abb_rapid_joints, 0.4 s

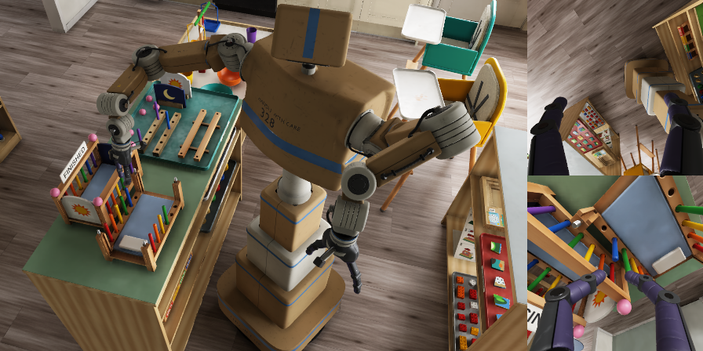R joints 66 56 -75 83 -74 -17 35, 435 -427 213, 18 -2 -98, 22 97 2, 25, tips 0 -21 146, 0 21 147. L joints -18 146 15 120 -48 37 -118, 327 375 454, 0 0 -100, 0 -100 0, 126, tips 0 75 146, 0 -74 147. Torso joints 697. Base. Camera 864 605 1439, -49 -43 -76, -69 72 4
T_ROB_R: MoveAbsJ [66.4,55.5,-74.9,82.9,-74.2,-17.4,35.4], vmax, fine, tool0;
T_ROB_R: g_MoveTo 24.8;
T_ROB_R: Set_thumb [0.0,-20.8,145.6];
T_ROB_R: Set_index [0.0,20.6,146.8];
T_ROB_L: MoveAbsJ [-18.0,146.2,15.3,120.0,-48.0,37.1,-117.8], vmax, fine, tool0;
T_ROB_L: g_MoveTo 126.1;
T_ROB_L: Set_thumb [0.0,74.5,146.0];
T_ROB_L: Set_index [0.0,-74.1,146.5];
Set_torso [697.0];
Set_base [0.0,0.0,0.0];

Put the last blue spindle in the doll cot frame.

T_ROB_R: MoveAbsJ [66.2,56.3,-74.7,84.1,-74.1,-17.5,35.9], vmax, fine, tool0;
T_ROB_R: g_MoveTo 24.6;
T_ROB_R: Set_thumb [0.0,-20.9,145.6];
T_ROB_R: Set_index [0.0,20.6,146.7];
T_ROB_L: MoveAbsJ [-17.2,145.9,15.3,121.0,-48.1,36.9,-117.4], vmax, fine, tool0;
Set_base [-58.9,-33.6,0.1];
